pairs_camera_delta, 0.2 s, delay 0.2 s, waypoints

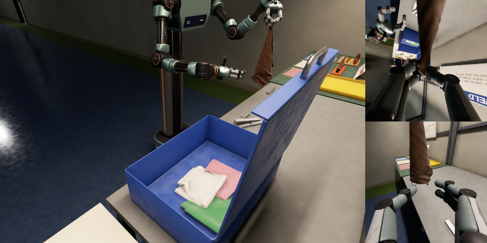R 315 -273 1187, 91 -4 40, 37 50 -79, 36, tips 0 -27 145, 12 25 146, -12 26 147. L 476 -521 1127, -20 90 -38, 97 14 -17, 0, tips 0 -3 143, 12 -7 148, -12 1 145. Base. Camera 1458, 0 -84 -54

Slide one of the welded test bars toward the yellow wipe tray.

R: position x=+0 y=+0 z=+0 grip=+1 thumb thumb_x=+0 thumb_y=+0 thumb_z=+0 index index_x=+0 index_y=+1 index_z=+1 middle middle_x=+0 middle_y=+0 middle_z=+0 | L: position x=+0 y=-1 z=+0 rotation rx=-0.9 ry=+4.9 rz=-2.2 thumb thumb_x=+0 thumb_y=-24 thumb_z=-18 index index_x=+0 index_y=+27 index_z=-16 middle middle_x=+0 middle_y=+19 middle_z=-12 | base forward=+1 left=+0 turn_left=+0.0
